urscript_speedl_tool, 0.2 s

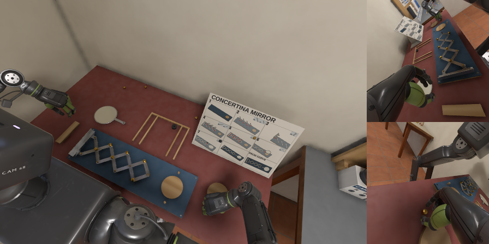R 165 823 79, -4 100 -1, -98 -4 -20, 14, tips 15 26 124, 15 68 125, 7 43 74, -10 40 66, -22 39 59. L -512 678 467, 1 100 0, -100 1 7, 22, tips 15 -29 124, 24 -65 125, 6 -66 125, -10 -40 66, -22 -39 60. Base. Camera 838, 5 84 54, 100 -6 0

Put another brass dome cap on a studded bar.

speedl(in_tool([0.002, 0.002, -0.006, 0.00, 0.00, 0.00]), a=5) # right
rq_move(215) # right
set_thumb([0.000, 0.000, 0.000]) # right
set_index([0.000, 0.000, 0.000]) # right
set_middle([0.000, 0.000, 0.000]) # right
set_ring([0.000, 0.000, 0.000]) # right
set_little([0.000, 0.000, 0.000]) # right
speedl(in_tool([0.000, 0.000, 0.000, 0.00, 0.00, 0.00]), a=5) # left
rq_move(198) # left
set_thumb([0.000, 0.000, 0.000]) # left
set_index([0.000, 0.000, 0.000]) # left
set_middle([0.000, 0.000, 0.000]) # left
set_ring([0.000, 0.000, 0.000]) # left
set_little([0.000, 0.000, 0.000]) # left
set_base([0.000, 0.000, 0.00])
